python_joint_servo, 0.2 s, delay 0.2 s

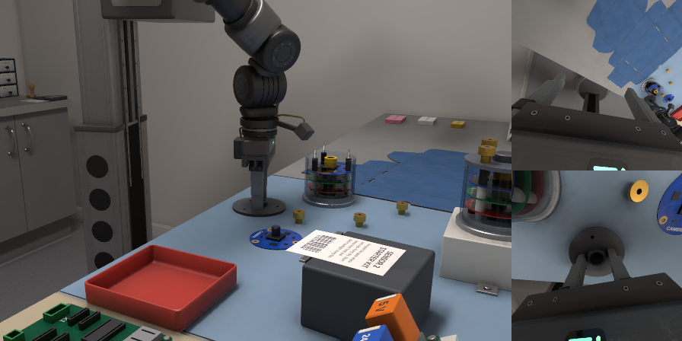R joints 69 60 -113 109 -53 -22 -48, 364 -407 838, 0 0 -100, 3 -100 0, 41. L joints 121 -4 -127 57 -75 47 146, 626 91 1248, 0 0 -100, 0 -100 0, 110. Torso joints 863. Base. Camera 515 -1281 1130, -17 95 -26, 98 18 1
right.servo_j([1.207, 1.044, -1.976, 1.897, -0.921, -0.391, -0.843])
right.gripper.move(0.041)
left.servo_j([2.118, -0.067, -2.224, 0.994, -1.311, 0.824, 2.555])
left.gripper.move(0.110)
torso.move(0.863)
base.move(0.000, 0.000, 0.000)

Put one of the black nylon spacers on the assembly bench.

right.servo_j([1.223, 1.053, -1.972, 1.916, -0.941, -0.387, -0.839])
right.gripper.move(0.038)
left.servo_j([2.118, -0.066, -2.222, 0.996, -1.311, 0.823, 2.556])
